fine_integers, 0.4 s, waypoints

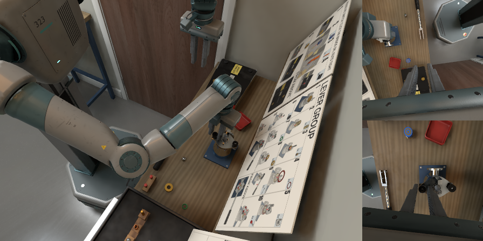R 654 -11 117, 0 0 -100, 93 -37 0, 28. L 535 148 317, 0 0 -100, -98 21 0, 28. Base. Camera 661 -497 903, -16 54 -83, 96 29 0
65420,-1064,11743,-25938,-17685,-14,2769,53523,14838,31665,19789,-24378,42,2760,0,0,0

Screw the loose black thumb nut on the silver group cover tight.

65429,-1064,11728,-15685,-27202,25,2769,53518,14851,31687,19793,-24384,39,2760,-4,5,0
